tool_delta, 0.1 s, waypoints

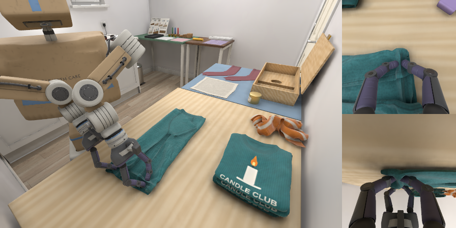R -193 453 349, 58 72 -38, 56 -1 83, 4, tips 0 -13 142, 0 8 141. L -87 451 286, 46 84 -29, -56 2 -83, 5, tips 0 13 143, 0 -8 141. Base. Camera 468, -1 57 82, 100 1 0

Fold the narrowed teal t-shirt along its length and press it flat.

R501502501499500500496t500517492i500476487 L499497501500500500495t500483492i500523487 B500500500
